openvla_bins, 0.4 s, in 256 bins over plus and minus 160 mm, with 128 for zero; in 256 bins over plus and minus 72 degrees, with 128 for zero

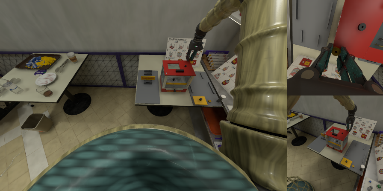R 414 -338 866, 0 58 81, -100 -4 2, 24. Base. Camera 767, 0 -58 -81

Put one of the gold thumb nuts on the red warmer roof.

128 129 130 128 128 128 0 128 128 128
